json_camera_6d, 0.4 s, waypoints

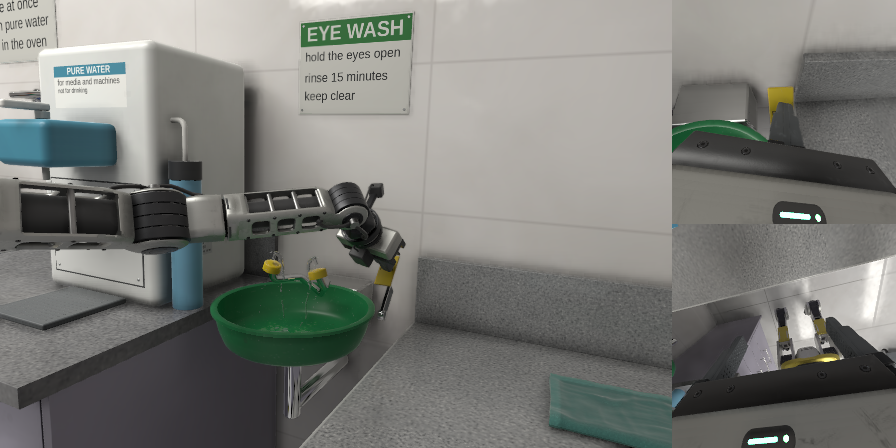R -249 40 162, -3 99 16, -43 13 -89, 110. L 100 78 927, 39 52 76, 77 26 -58, 0. Camera 1227, 3 -99 -16
{"right": {"position": [-0.249, 0.040, 0.162], "rotation": [0.904, 0.094, -0.418, -0.427, 0.132, -0.894], "gripper": 0.110}, "left": {"position": [0.100, 0.078, 0.927], "rotation": [0.495, -0.817, 0.296, 0.774, 0.260, -0.577], "gripper": 0.000}}

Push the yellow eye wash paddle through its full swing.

{"right": {"position": [-0.248, 0.040, 0.163], "rotation": [0.904, 0.095, -0.417, -0.427, 0.130, -0.895], "gripper": 0.110}, "left": {"position": [0.102, 0.082, 0.931], "rotation": [0.494, -0.819, 0.293, 0.774, 0.260, -0.578], "gripper": 0.000}}
